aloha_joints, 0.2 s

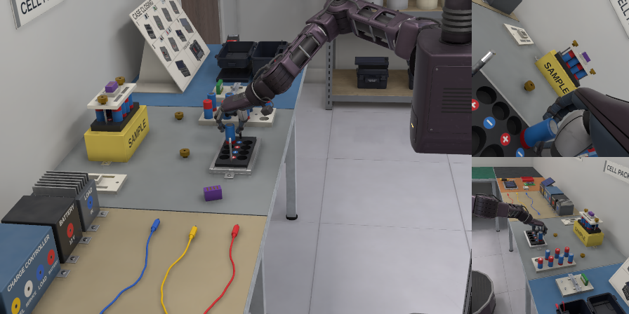R joints 100 52 -123 109 30 -57 83, 567 -233 844, 21 -20 -96, 98 2 21, 28, tips 12 18 104, 20 59 105, 5 59 105, -9 34 48, -18 34 43. Torso joints 579. Base. Camera 242 1275 1562, 18 -87 -46, -98 -18 -5
[1.750, 0.901, -2.153, 1.906, 0.517, -0.996, 1.442, 0.35, 0.012, 0.018, 0.104, 0.020, 0.059, 0.105, 0.005, 0.059, 0.105, -0.009, 0.034, 0.048, -0.018, 0.034, 0.043, 0.579, 0.000, 0.000, 0.000]

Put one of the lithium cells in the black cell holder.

[1.750, 0.901, -2.152, 1.906, 0.517, -0.996, 1.442, 0.45, 0.012, 0.015, 0.105, 0.020, 0.063, 0.105, 0.005, 0.063, 0.105, -0.009, 0.034, 0.051, -0.018, 0.033, 0.047, 0.579, 0.000, 0.000, 0.000]
